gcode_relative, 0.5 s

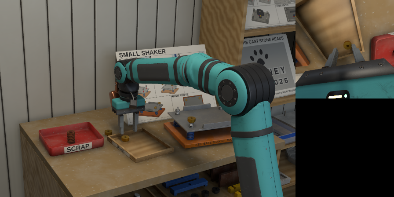R 787 -128 52, 0 -1 -100, 31 95 -1, 43. Camera -315 905 762, 65 -67 -36, -71 -71 3

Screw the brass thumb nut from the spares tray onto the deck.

G91 G1 X1.2 Y2.5 Z-6.0 A-0.1 B0.0 C0.9 S43.5
